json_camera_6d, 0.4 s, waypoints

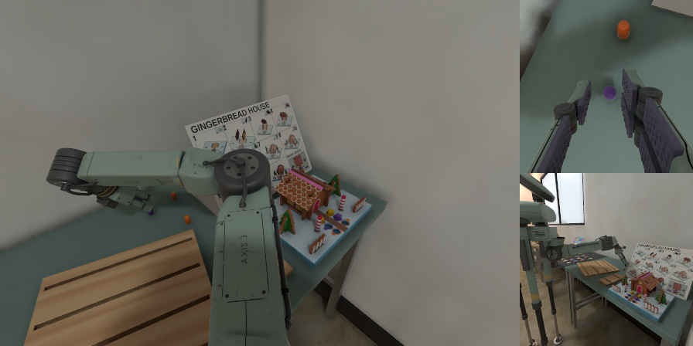R -347 83 711, 14 37 92, 91 32 -27, 32. Base. Camera 540, 0 -82 -57
{"arm": {"position": [-0.347, 0.083, 0.711], "rotation": [0.394, -0.872, 0.290, 0.908, 0.320, -0.270], "gripper": 0.032}, "base": [0.000, 0.000, 0.000]}

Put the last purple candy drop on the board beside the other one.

{"arm": {"position": [-0.345, 0.079, 0.716], "rotation": [0.716, -0.514, 0.473, 0.697, 0.482, -0.532], "gripper": 0.032}, "base": [0.000, 0.000, 0.000]}
